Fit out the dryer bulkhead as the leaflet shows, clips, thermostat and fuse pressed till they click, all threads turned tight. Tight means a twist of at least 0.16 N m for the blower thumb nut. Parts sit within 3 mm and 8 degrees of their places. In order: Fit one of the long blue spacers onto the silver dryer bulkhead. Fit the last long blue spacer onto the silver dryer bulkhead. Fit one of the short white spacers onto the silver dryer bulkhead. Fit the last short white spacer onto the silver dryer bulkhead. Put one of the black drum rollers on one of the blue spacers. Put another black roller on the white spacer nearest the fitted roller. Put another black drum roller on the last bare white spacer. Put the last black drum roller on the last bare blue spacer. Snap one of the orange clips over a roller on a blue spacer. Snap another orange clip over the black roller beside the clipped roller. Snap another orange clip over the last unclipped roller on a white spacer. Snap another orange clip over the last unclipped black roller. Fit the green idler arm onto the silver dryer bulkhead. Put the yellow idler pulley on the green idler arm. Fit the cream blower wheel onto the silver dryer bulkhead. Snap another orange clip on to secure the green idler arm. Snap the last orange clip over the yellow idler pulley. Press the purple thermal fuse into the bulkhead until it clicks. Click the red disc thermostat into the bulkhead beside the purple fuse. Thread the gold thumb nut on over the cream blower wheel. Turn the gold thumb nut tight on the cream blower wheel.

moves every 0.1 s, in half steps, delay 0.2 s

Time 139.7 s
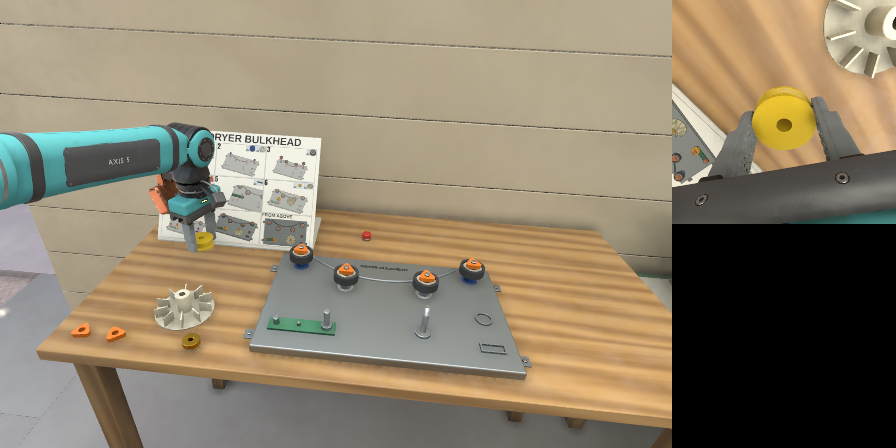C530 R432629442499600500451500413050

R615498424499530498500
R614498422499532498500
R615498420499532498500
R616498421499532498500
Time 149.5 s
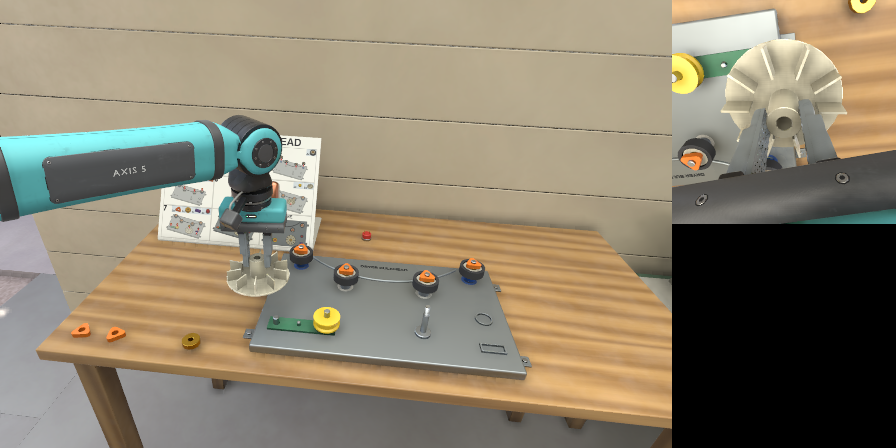C530 R472616407499600500400499501028

R630498480500510498500
R629498481500510498500
R629500481498510498500
R627498481498510498500
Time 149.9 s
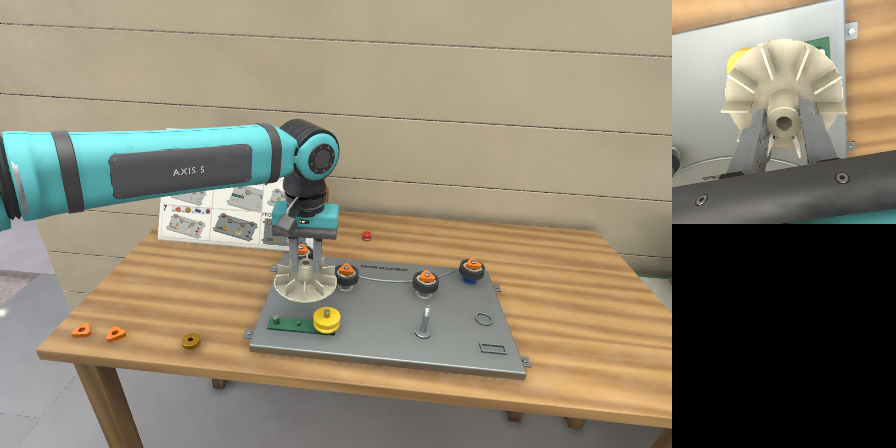C530 R495616404500600501400500507028

R627498481500510500500
R627498481500510500500
R629500481500508498500
R627500481500508498500
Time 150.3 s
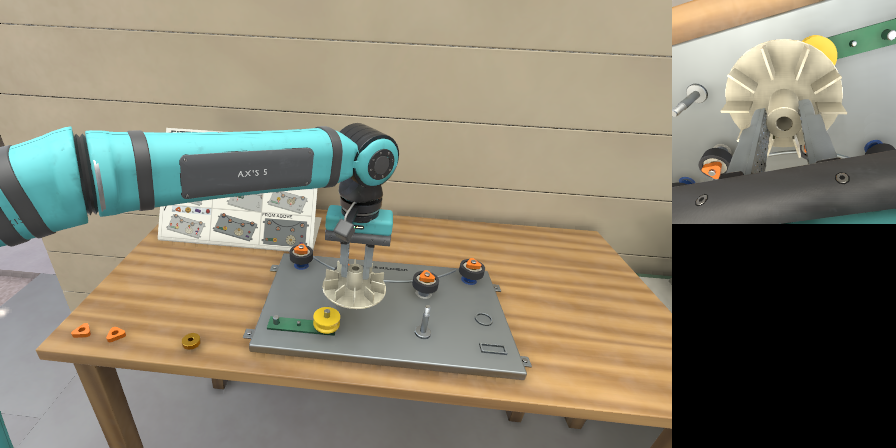C530 R518616400499600500401499513028

R619502482500508498500
R605504485500508498500
R581506488500506498500
R553510492500504498500
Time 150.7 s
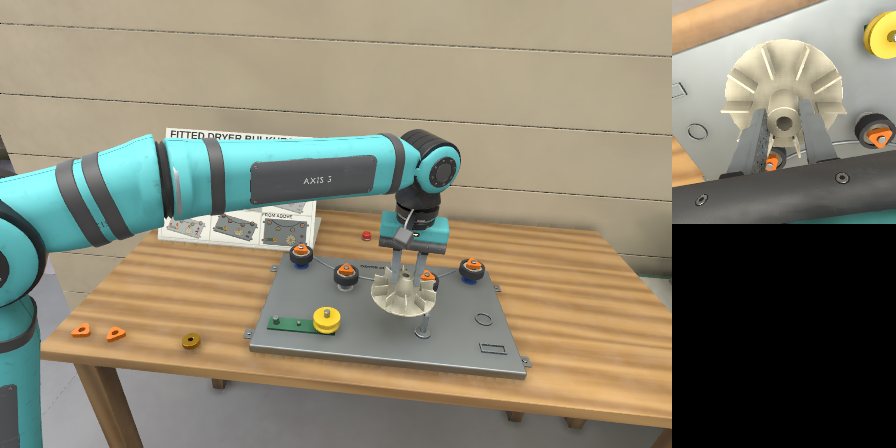C530 R540617397500600500402500518028

R529508494
hold
hold
hold
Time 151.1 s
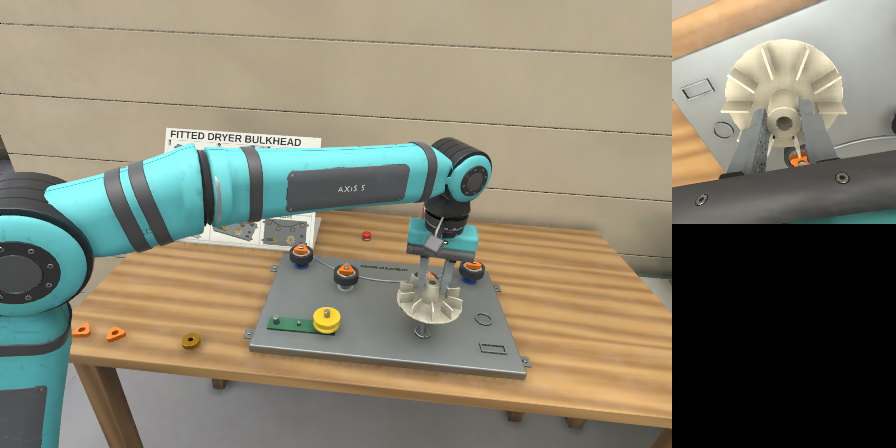C530 R548619396500600500402500520028

hold
hold
R496496501
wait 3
R496502499
R496508499500504500500
R496512499500516500500
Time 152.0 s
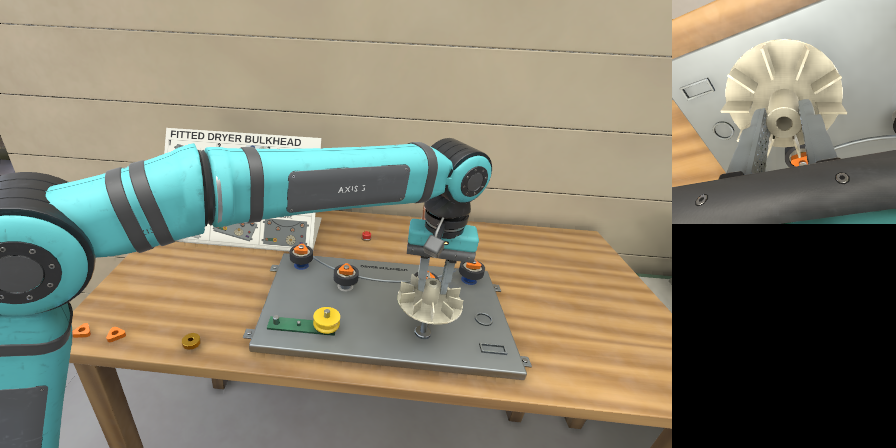C530 R547619396500600500402500520028

R498510498500530500500
R498510499500540500500
R498510499500542500500
R496514499500530500500
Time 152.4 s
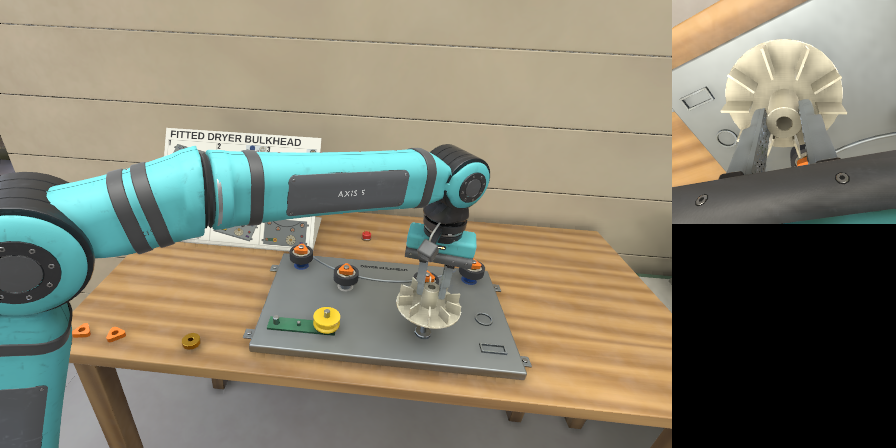C530 R547622396500600500406500534028

R497518499
R497520499
R497522499
R497528499
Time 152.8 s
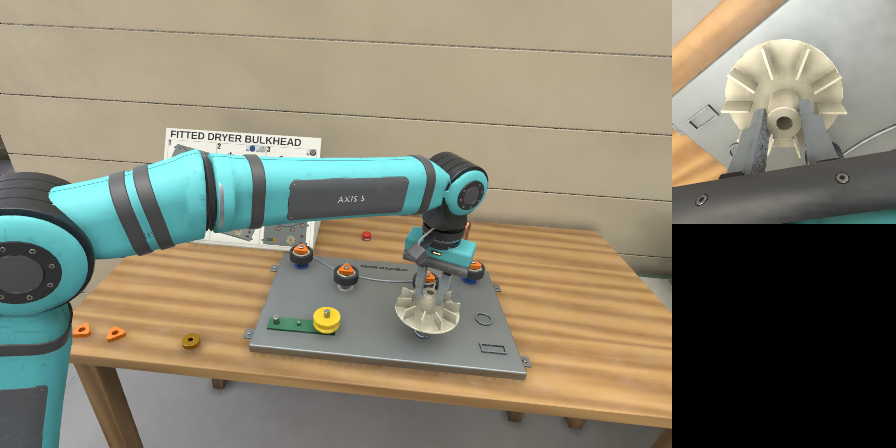C530 R547626396500600500411500546028

R497538499
R497546499
R497546499
R497532499
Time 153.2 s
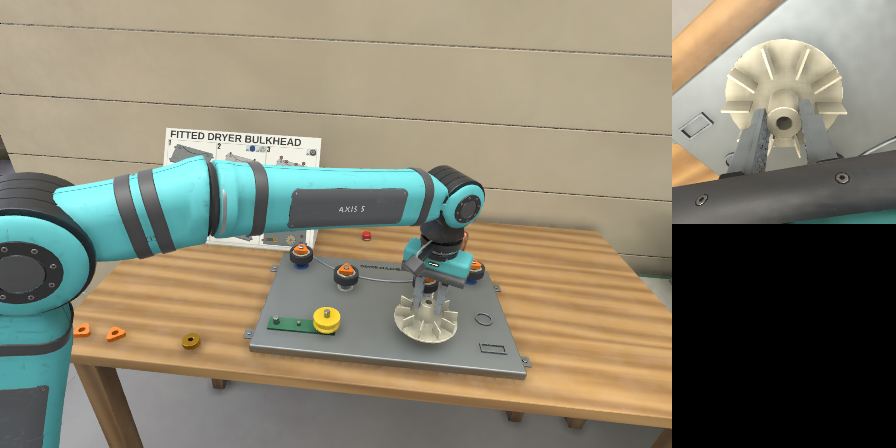C530 R547633396500600500411500546028

R497516499
R497502499
R497498499
hold
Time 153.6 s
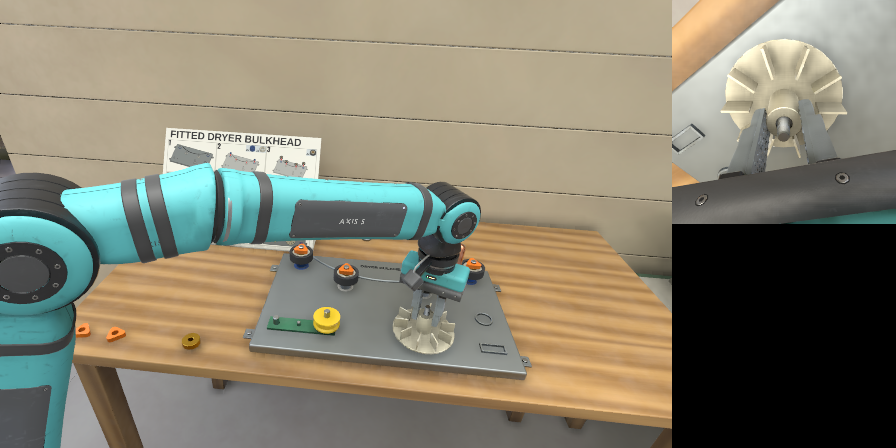C530 R547638396500600500411500546028

hold
R497498499500500500513
hold
hold
hold
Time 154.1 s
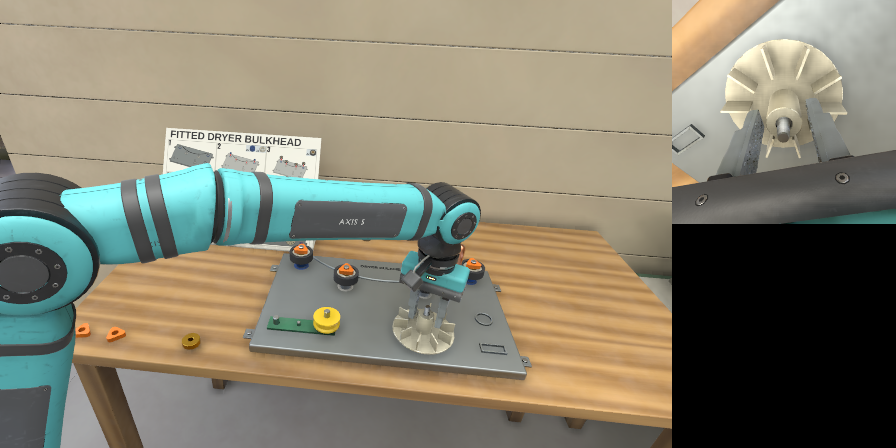C530 R547638396500600500411500546041

R497482499
R497462499
R483436498500496500500
R459414499500492500500
R425414498500488500503
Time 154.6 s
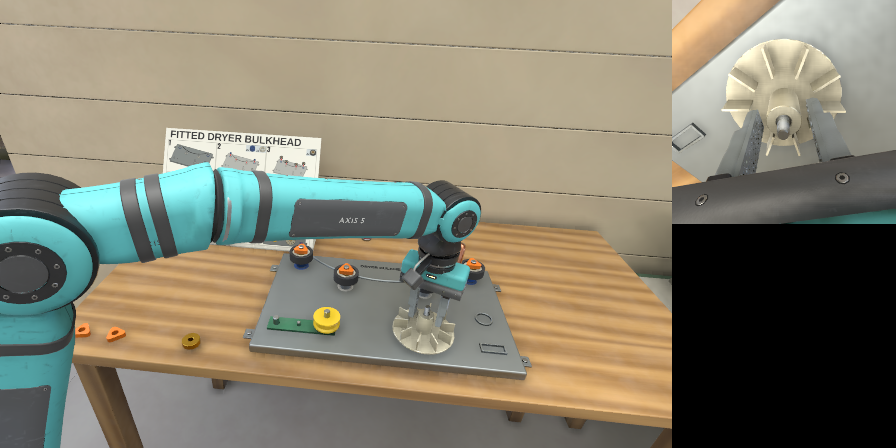C530 R547635396500600500411500546041

R394430497500486500500
R377458497500486500500
R367478496500488500500
R365490498500488500500
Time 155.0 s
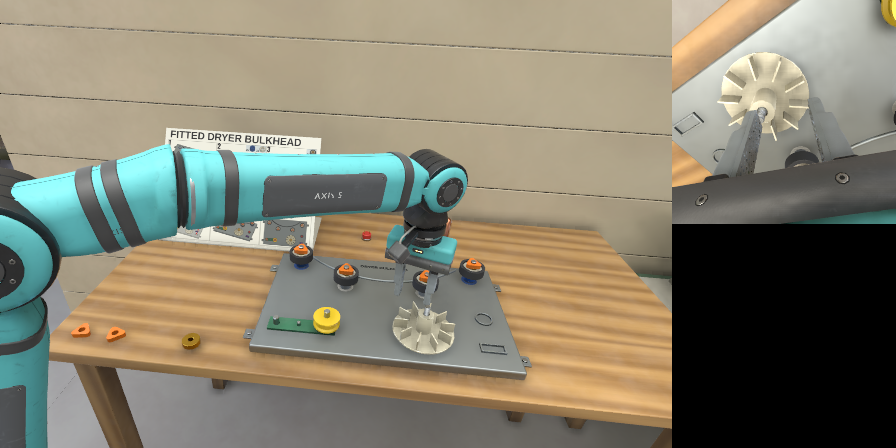C530 R534622396500600500408500540044

R363496497500486500500
R364496496500486500500
R363496497501486502500
R365496498501488502500
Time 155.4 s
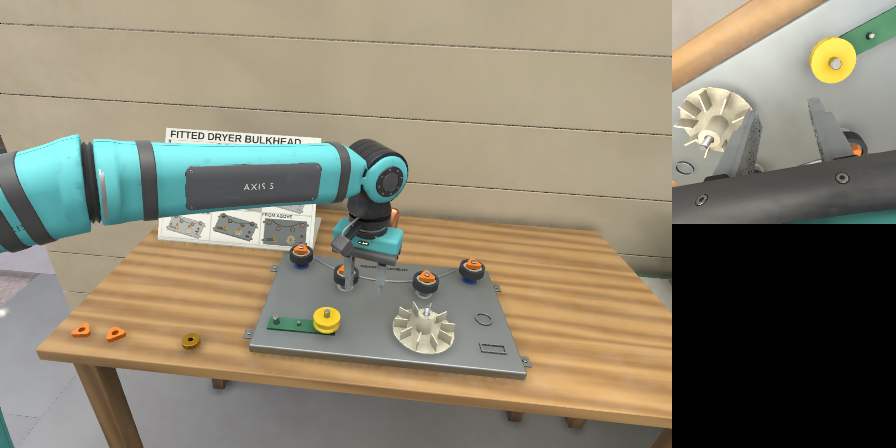C530 R510621396500600500405501532044

R363496498501486502500
R364496497500486500500
R365496496502486499500
R364496497502488500500
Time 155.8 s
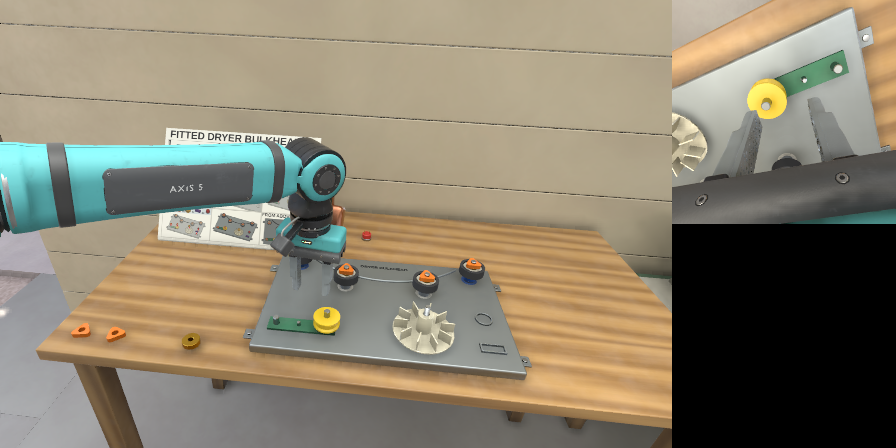C530 R486621395500600500403500524044

R364496496500488502500
R365496498500488502500
R365496497500486502500
R364496497500486502500
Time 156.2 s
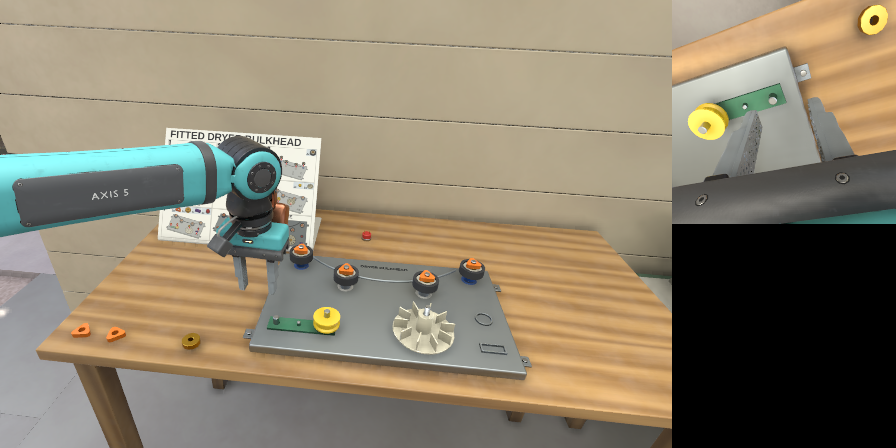C530 R459621395501600500401501515044

R364496496500486502500
R365498499500488502500
R365500498500488502500
R365506497502488502500
